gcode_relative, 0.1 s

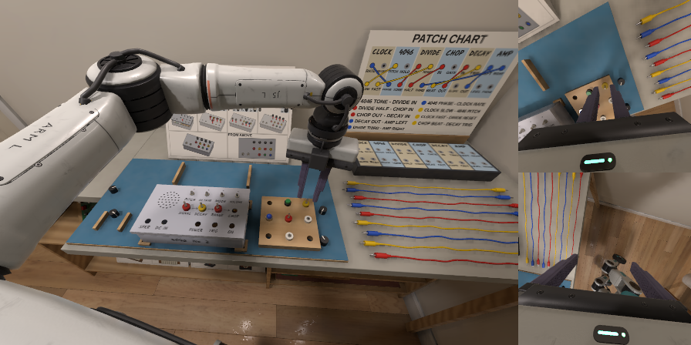R 300 -386 254, 0 0 -100, -94 -33 0, 128. L 486 2 72, -1 0 -100, -2 -100 0, 26. Base. Camera 148 25 457, 68 21 -70, 30 -95 0

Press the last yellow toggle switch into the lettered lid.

T2 G91 G1 X-0.2 Y0.6 Z-0.3
